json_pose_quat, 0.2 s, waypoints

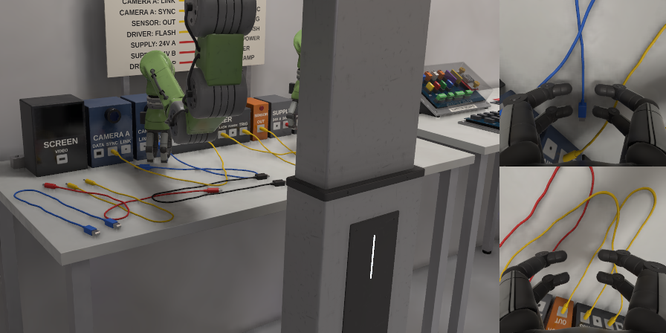R 439 -351 74, 0 1 -100, -42 91 0, 40, tips 18 -28 131, 18 28 130, -18 28 131, -18 -28 131. L 527 88 26, -1 0 -100, -80 60 1, 29, tips 18 23 130, 18 -22 131, -18 -22 131, -18 22 130. Base. Camera -963 904 551, 76 -57 -30, -60 -80 2
{"right": {"position": [0.439, -0.351, 0.074], "rotation": [0.003, -0.213, 0.977, 0.002], "gripper": 0.040, "thumb": [0.018, -0.028, 0.131], "index": [0.018, 0.028, 0.130], "middle": [-0.018, 0.028, 0.131], "ring": [-0.018, -0.028, 0.131]}, "left": {"position": [0.527, 0.088, 0.026], "rotation": [0.003, 0.449, -0.893, -0.001], "gripper": 0.029, "thumb": [0.018, 0.023, 0.130], "index": [0.018, -0.022, 0.131], "middle": [-0.018, -0.022, 0.131], "ring": [-0.018, 0.022, 0.130]}, "base": [0.000, 0.000, 0.000]}

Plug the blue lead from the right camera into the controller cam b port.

{"right": {"gripper": 0.041}, "left": {"position": [0.527, 0.091, 0.010], "rotation": [0.002, 0.443, -0.896, 0.002], "gripper": 0.023, "thumb": [0.018, 0.021, 0.130], "index": [0.018, -0.017, 0.131], "middle": [-0.018, -0.017, 0.131], "ring": [-0.018, 0.017, 0.130]}}
